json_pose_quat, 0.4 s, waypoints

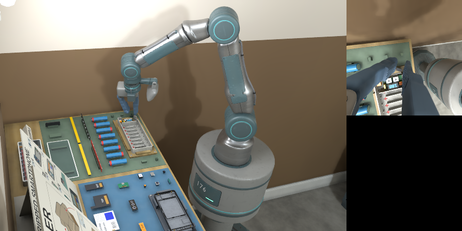R 270 -372 42, -24 -11 -96, -69 72 9, 18. Base. Camera 1198 658 958, -63 -55 -55, -71 69 13
{"arm": {"position": [0.270, -0.372, 0.042], "rotation": [0.133, 0.374, -0.918, 0.006], "gripper": 0.018}, "base": [0.000, 0.000, 0.000]}

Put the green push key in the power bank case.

{"arm": {"position": [0.269, -0.372, 0.023], "rotation": [0.136, 0.374, -0.918, 0.008]}}
